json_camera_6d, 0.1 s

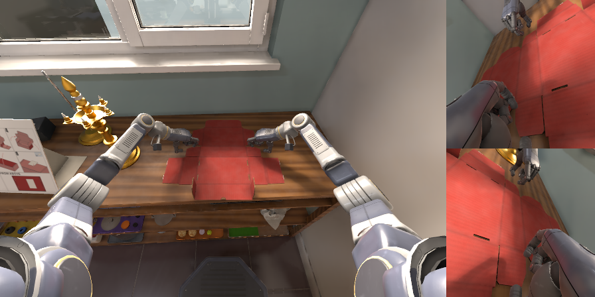R 167 5 791, -13 60 79, -93 -35 11, 29, tips 16 16 107, 16 78 108, 6 44 74, -10 40 66, -22 39 60. L -167 5 791, 13 60 79, -93 35 -11, 30, tips 16 -16 107, 16 -77 108, 6 -44 74, -10 -40 66, -21 -39 60. Base. Head 0 50. Camera 631, 0 -64 -77
{"right": {"position": [0.167, 0.005, 0.791], "rotation": [-0.339, 0.724, -0.601, -0.932, -0.346, 0.109], "gripper": 0.029, "thumb": [0.016, 0.016, 0.107], "index": [0.016, 0.078, 0.108], "middle": [0.006, 0.044, 0.074], "ring": [-0.010, 0.040, 0.066], "little": [-0.022, 0.039, 0.060]}, "left": {"position": [-0.167, 0.005, 0.791], "rotation": [0.342, 0.721, -0.602, -0.931, 0.349, -0.111], "gripper": 0.030, "thumb": [0.016, -0.016, 0.107], "index": [0.016, -0.077, 0.108], "middle": [0.006, -0.044, 0.074], "ring": [-0.010, -0.040, 0.066], "little": [-0.021, -0.039, 0.060]}, "base": [0.000, 0.000, 0.000], "head": [0.001, 0.872]}

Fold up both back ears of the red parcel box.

{"right": {"position": [0.161, 0.018, 0.807], "rotation": [-0.345, 0.721, -0.602, -0.930, -0.350, 0.114], "gripper": 0.029, "thumb": [0.016, 0.016, 0.107], "index": [0.016, 0.078, 0.108], "middle": [0.006, 0.044, 0.074], "ring": [-0.010, 0.040, 0.066], "little": [-0.021, 0.039, 0.059]}, "left": {"position": [-0.158, 0.016, 0.808], "rotation": [0.342, 0.721, -0.603, -0.931, 0.348, -0.111], "gripper": 0.030, "thumb": [0.017, -0.015, 0.106], "index": [0.016, -0.078, 0.108], "middle": [0.006, -0.044, 0.074], "ring": [-0.010, -0.040, 0.066], "little": [-0.021, -0.039, 0.059]}, "base": [0.000, 0.000, 0.000], "head": [0.000, 0.872]}
